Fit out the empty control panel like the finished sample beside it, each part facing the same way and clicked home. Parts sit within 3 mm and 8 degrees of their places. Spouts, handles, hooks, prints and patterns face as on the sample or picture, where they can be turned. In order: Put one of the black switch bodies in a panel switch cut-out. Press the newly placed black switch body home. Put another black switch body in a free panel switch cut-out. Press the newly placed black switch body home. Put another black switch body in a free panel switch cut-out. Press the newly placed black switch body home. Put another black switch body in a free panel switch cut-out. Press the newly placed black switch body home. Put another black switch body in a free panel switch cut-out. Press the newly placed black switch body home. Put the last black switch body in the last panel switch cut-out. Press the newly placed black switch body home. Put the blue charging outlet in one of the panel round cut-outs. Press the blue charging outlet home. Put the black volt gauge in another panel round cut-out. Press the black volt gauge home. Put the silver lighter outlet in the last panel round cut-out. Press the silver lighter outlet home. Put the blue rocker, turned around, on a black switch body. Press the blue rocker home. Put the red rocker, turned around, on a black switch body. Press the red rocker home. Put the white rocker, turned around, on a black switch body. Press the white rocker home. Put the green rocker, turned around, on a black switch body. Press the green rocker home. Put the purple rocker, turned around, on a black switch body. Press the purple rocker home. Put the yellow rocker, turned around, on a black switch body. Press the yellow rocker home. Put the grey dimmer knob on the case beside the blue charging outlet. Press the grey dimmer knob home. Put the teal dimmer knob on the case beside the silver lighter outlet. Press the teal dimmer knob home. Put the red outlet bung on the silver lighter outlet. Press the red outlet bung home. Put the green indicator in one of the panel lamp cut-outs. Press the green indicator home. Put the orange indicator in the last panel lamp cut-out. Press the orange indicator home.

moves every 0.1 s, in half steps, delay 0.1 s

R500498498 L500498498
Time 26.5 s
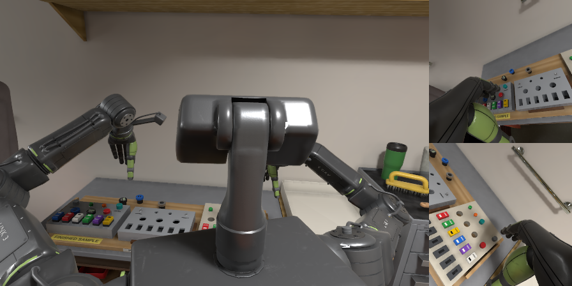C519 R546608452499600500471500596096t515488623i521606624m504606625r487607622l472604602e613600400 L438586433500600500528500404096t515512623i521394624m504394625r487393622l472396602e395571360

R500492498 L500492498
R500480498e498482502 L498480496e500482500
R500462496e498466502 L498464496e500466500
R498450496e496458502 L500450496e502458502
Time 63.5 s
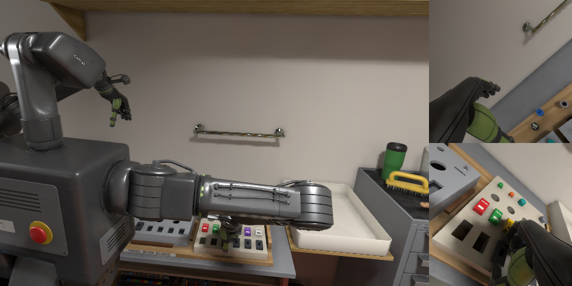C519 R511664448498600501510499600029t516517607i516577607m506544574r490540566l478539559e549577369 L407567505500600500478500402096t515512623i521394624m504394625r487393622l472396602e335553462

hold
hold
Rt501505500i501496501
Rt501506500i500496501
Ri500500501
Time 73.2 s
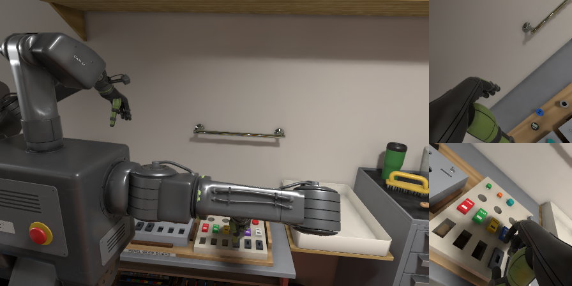C519 R520658447499600501509499600029t516516607i516577607m506544574r490540566l478539559e549574361 L407567505500600500478500402096t515512623i521394624m504394625r487393622l472396602e335553462

R500504498
hold
hold
R498498498500498500500
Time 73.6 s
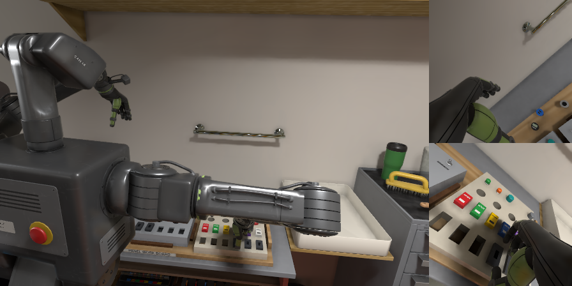C519 R522660447499600501509499600029t516516607i516577607m506544574r490540566l478539559e549574361 L407567505500600500478500402096t515512623i521394624m504394625r487393622l472396602e335553462

R498498498
R498502498
R498512498500502500500
R498520498
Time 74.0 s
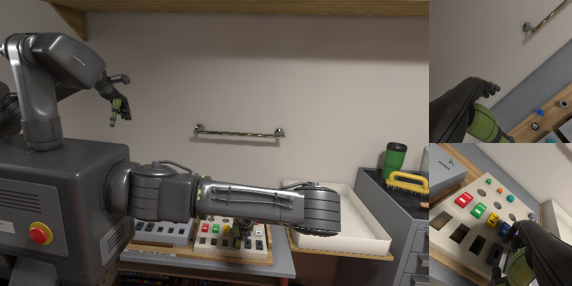C519 R522660447499600501509499600029t516516607i516577607m506544574r490540566l478539559e549574361 L407567505500600500478500402096t515512623i521394624m504394625r487393622l472396602e335553462

R498520498
R498514498
hold
hold
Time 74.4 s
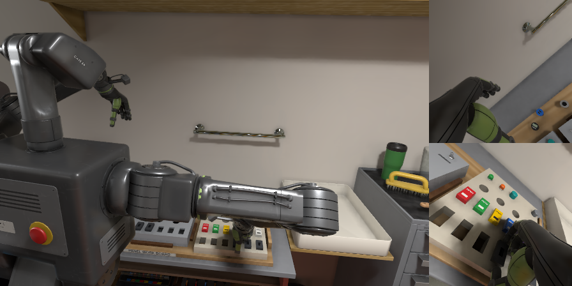C519 R522664447498600501509499600029t516516607i516577607m506544574r490540566l478539559e549575363 L407567505500600500478500402096t515512623i521394624m504394625r487393622l472396602e335553462

hold
Rt500506499i500495500
hold
Rt501505500
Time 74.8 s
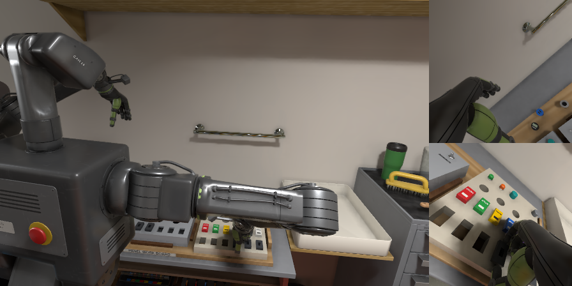C519 R522664447499600501509499600025t516519606i516575607m506544574r490540566l478539559e549575363 L407567505500600500478500402096t515512623i521394624m504394625r487393622l472396602e335553462

Rt500498500i500499500
Rt500501500i500497500m500500499r500500499
Rt500504499i501495499m500500497r500500497l501500497
Rt500506498i501493498
Rm500500497r500500497
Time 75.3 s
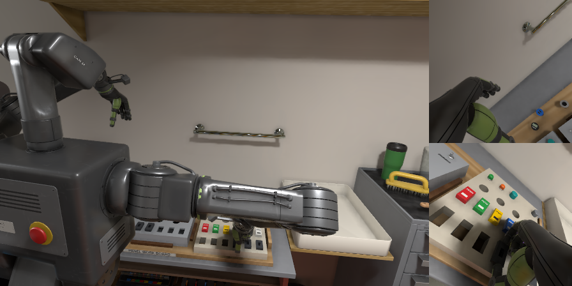C519 R522665447499600501509499600023t516521606i517574607m506544572r490540564l479539558e549575364 L407567505500600500478500402096t515512623i521394624m504394625r487393622l472396602e335553462

Rt501507499i501492499m500500497r500500497l501501498
Rm500500497l501501498
Rm500500497r500500497l500500498
R498498498m500500497l500500498
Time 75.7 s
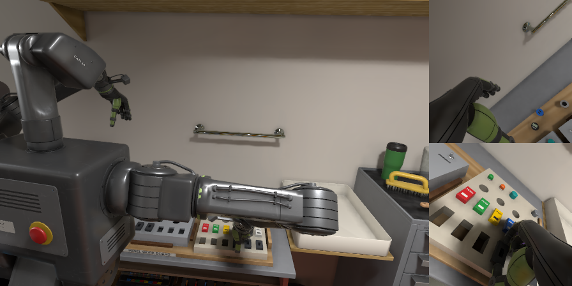C519 R522664447499600501509499600023t516521606i517573607m506544568r490540561l479540555e549575363 L407567505500600500478500402096t515512623i521394624m504394625r487393622l472396602e335553462

R498490498i501492498m500500497r500501497l500500498
R498478498
R498462498m500500497l500501498
R494452499
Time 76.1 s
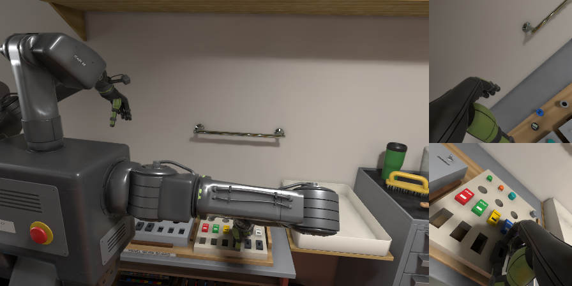C519 R522662447499600501509499600022t516521607i516573608m506544565r490541558l479540553e549575363 L407567505500600500478500402096t515512623i521394624m504394625r487393622l472396602e335553462

R478452502m500501498r499501499
R454456508
R425470514e502502546
R399482521r500501499l500501499e500508574
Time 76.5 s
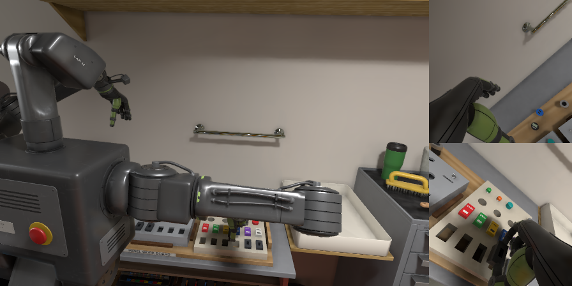C519 R515652448499600501510499600023t517521607i516573608m506545562r490542557l478541551e549573361 L407567505500600500478500402096t515512623i521394624m504394625r487393622l472396602e335553462

R388492524e496514595
R383498522e487522607
R383498520e478524614
R383498520500498500500
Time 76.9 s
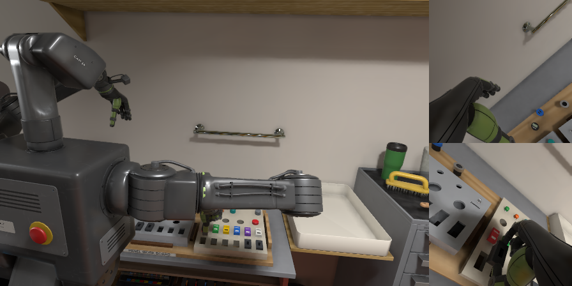C519 R491651453499600501509500600023t517521607i516573608m506545562r490542556l478542551e548576380 L407567505500600500478500402096t515512623i521394624m504394625r487393622l472396602e335553462

R383498520
R385498520
R391500519e431528608
R401500518e428522594
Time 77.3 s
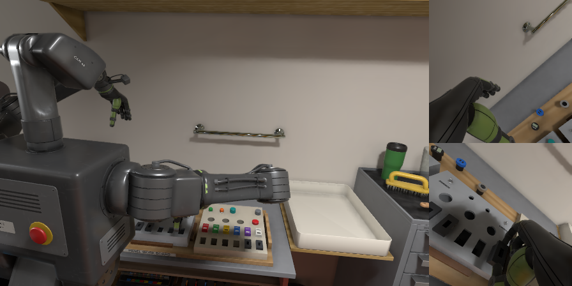C519 R466651457499600500509500600023t517521607i516573608m506545562r490542556l478542551e538583405 L407567505500600500478500402096t515512623i521394624m504394625r487393622l472396602e335553462

R425502512e443520565
R452504506e461516537
R478502502
hold
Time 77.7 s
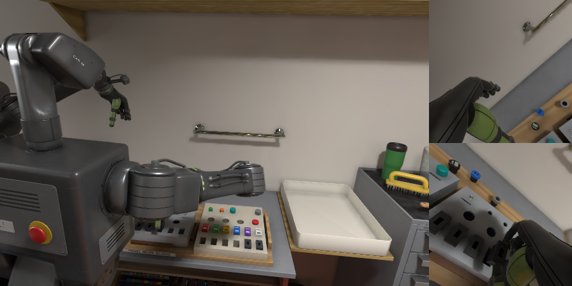C519 R451652459499600500509500600023t517521607i516573608m506545562r490542556l478542551e525588420 L407567505500600500478500402096t515512623i521394624m504394625r487393622l472396602e335553462

hold
hold
R500504498500498498500
R500510498
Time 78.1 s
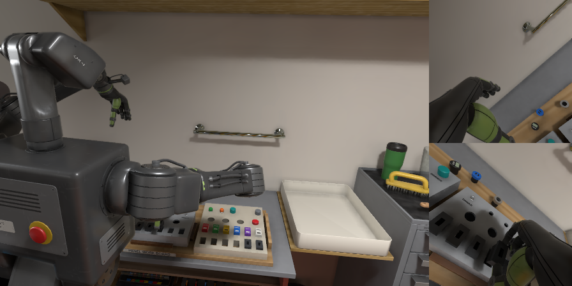C519 R451652459499600500508500600023t517521607i516573608m506545562r490542556l478542551e525588421 L407567505500600500478500402096t515512623i521394624m504394625r487393622l472396602e335553462

R502510498
R502508498
R500510498
R500510498
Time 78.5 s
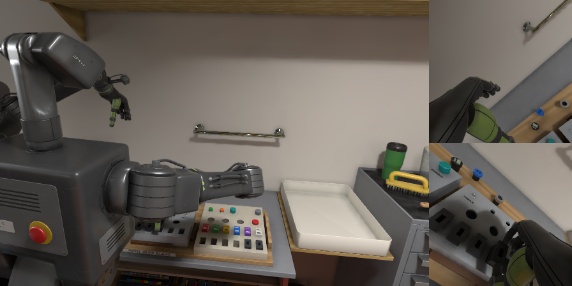C519 R452655459500600500508500600023t517521607i516573608m506545562r490542556l478542551e524589421 L407567505500600500478500402096t515512623i521394624m504394625r487393622l472396602e335553462

hold
hold
hold
R500506498
R500516498
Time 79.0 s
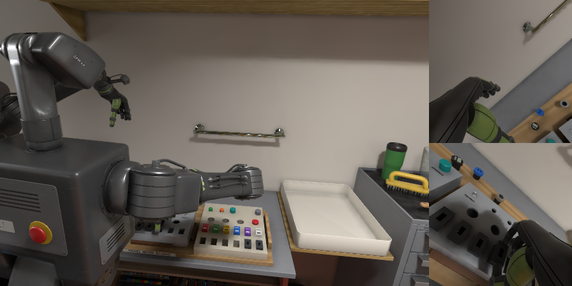C519 R451656459500600500508500600023t517521607i517573608m506545562r490542556l478542551e524590421 L407567505500600500478500402096t515512623i521394624m504394625r487393622l472396602e335553462

R500518498
R500514498
R500506498
R500500498
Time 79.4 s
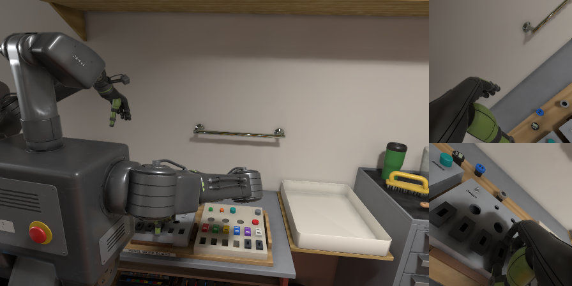C519 R451660459500600500508500600023t517521607i517573608m506545562r490542556l478542551e524592420 L407567505500600500478500402096t515512623i521394624m504394625r487393622l472396602e335553462

hold
hold
Rt500503499i501496499
Rt500500501i500499500
Rt500498500i500502500
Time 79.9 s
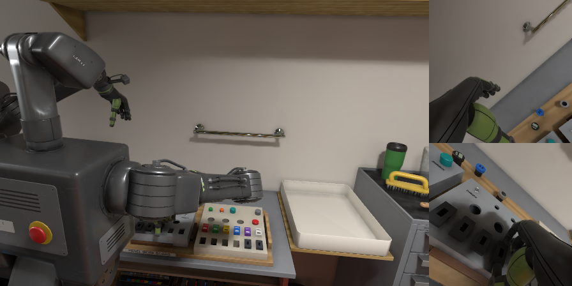C519 R451660459500600500508500600023t517521607i517573608m506545562r490542556l478542551e524593420 L407567505500600500478500402096t515512623i521394624m504394625r487393622l472396602e335553462

Rt498496500i499504500
hold
Rt500498500m500500501
Rt501500500m500499505r500498503l500499501
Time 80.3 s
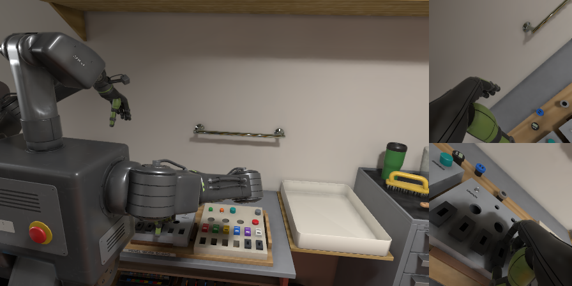C519 R451660459500600500508500600029t515517607i516577608m506545562r490542556l478542551e524593420 L407567505500600500478500402096t515512623i521394624m504394625r487393622l472396602e335553462

hold
R500490498l500499501
R500480498r500500501l500500501
R501478508m500500503r500500503l501500503e499482508
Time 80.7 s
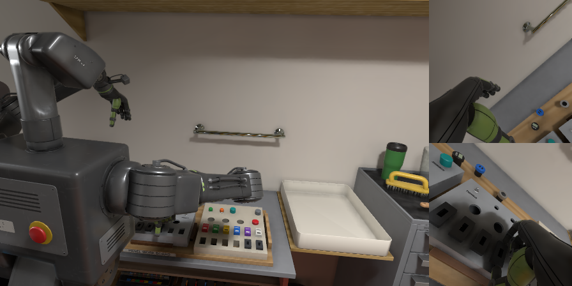C519 R451659459500600500508500600029t516517607i516577608m506544567r490540559l478541552e524592420 L407567505500600500478500402096t515512623i521394624m504394625r487393622l472396602e335553462

R502486526m500500505r500500504l501499503
R501496530m500500505r500499503l501498505
R500502522500500502500m500500504r500499503
R501510512r500500502l500499504
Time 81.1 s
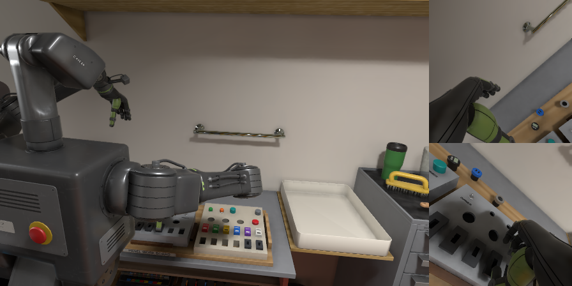C519 R451657464500600500508500600028t516517607i516577608m506544572r490540563l479539556e523590422 L407567505500600500478500402096t515512623i521394624m504394625r487393622l472396602e335553462

R502516502r500500502l500500502
R500516496
R502522498r500500502
R502526498
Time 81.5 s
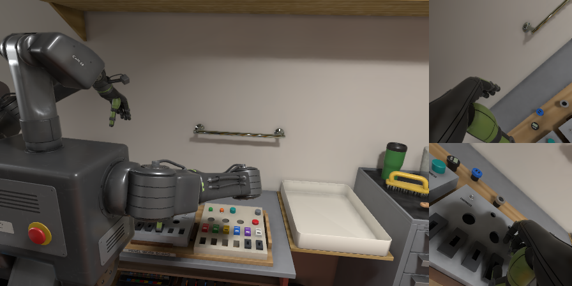C519 R451658465499600500507500600027t515518606i516577608m506544574r490540565l478539559e523591422 L407567504500600500478500402096t515512623i521394624m504394625r487393622l472396602e335553462

R504530498
Rt502497501
R506530499t503497501
hold
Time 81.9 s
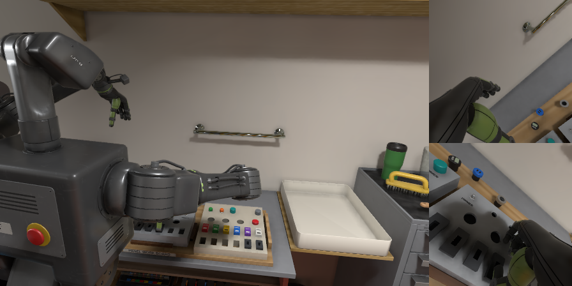C519 R451659465498600500507501600026t514519606i516577608m506544574r490540566l478539559e523591422 L407567504500600500478500402096t515512623i521394624m504394625r487393622l472396602e335553462

Rt504496502
hold
R506518499t505495502
R506498498e500496500
R517484493e515484491
R541478485e536480469
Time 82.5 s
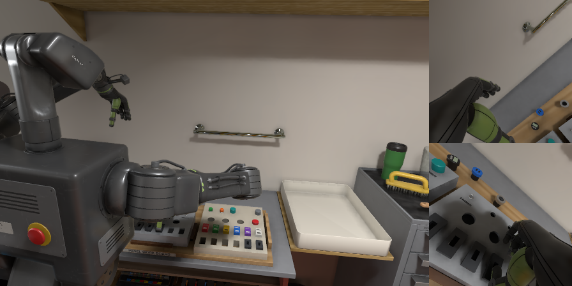C519 R452658465499600499508501600029t517516607i516577608m506544574r490540566l478539559e523590422 L407567505500600500478500402096t515512623i521394624m504394625r487393622l472396602e335553462

R570480476t498502499e554476445
R594488470e566474422
R606494469e566474406
R610496471500502500500t499501500e562470398
